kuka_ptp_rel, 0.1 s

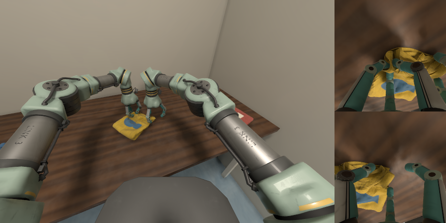R joints 98 -13 -113 37 -95 98 -21, 601 80 841, 0 0 -100, -79 -62 0, 76, tips 0 -46 147, 40 23 146, -40 23 146. L joints 97 22 -111 52 -99 98 -77, 637 211 826, -6 -6 -100, 28 -96 4, 7, tips 0 13 145, 3 -4 147, -14 -9 142. Torso joints 247. Base. Head 0 40. Camera 112 2 1292, 76 0 -65, 0 -100 0

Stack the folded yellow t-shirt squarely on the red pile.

R: PTP_REL {A1 -0.32, A2 -0.05, A3 -0.05, A4 -0.12, A5 -0.06, A6 -0.26, A7 0.06}
R: GRIP(76.2)
L: GRIP(29.9)
